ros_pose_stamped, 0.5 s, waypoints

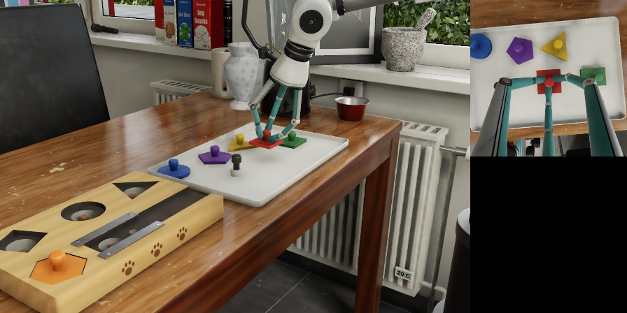R 564 -355 63, 36 -1 -93, -51 -84 -18, 15, tips 0 -13 198, 13 8 199, -11 6 199. Base. Camera -46 581 430, 56 -75 -35, -80 -60 0
pose: {position: {x: 0.5637, y: -0.3547, z: 0.0635}, orientation: {x: -0.943, y: 0.277, z: -0.179, w: 0.045}}
gripper: {position: 0.0152}
thumb: {thumb_x: 0.0000, thumb_y: -0.0134, thumb_z: 0.1982}
index: {index_x: 0.0135, index_y: 0.0080, index_z: 0.1988}
middle: {middle_x: -0.0113, middle_y: 0.0063, middle_z: 0.1990}
base: {forward: 0.0000, left: 0.0000, turn_left: 0.000}

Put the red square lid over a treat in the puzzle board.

pose: {position: {x: 0.5834, y: -0.2423, z: 0.1047}, orientation: {x: -0.954, y: 0.236, z: -0.175, w: 0.051}}
gripper: {position: 0.0002}
thumb: {thumb_x: 0.0000, thumb_y: 0.0008, thumb_z: 0.1935}
index: {index_x: -0.0065, index_y: -0.0050, index_z: 0.1898}
middle: {middle_x: 0.0087, middle_y: -0.0027, middle_z: 0.1900}
base: {forward: 0.0000, left: -0.0001, turn_left: 0.000}
